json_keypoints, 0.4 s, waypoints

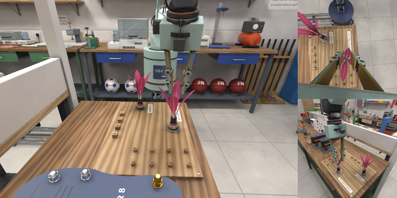R 825 22 176, -23 6 -97, 22 98 0, 31. Camera 1383 -77 411, -89 -1 -46, -2 100 0
{"arm": {"points": [853.4, 15.6, 292.6, 819.8, -2.8, 176.1, 831.2, 47.4, 176.2]}}

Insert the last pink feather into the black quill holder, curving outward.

{"arm": {"points": [853.5, 15.6, 288.1, 819.9, -2.6, 171.5, 831.2, 47.2, 171.7]}}
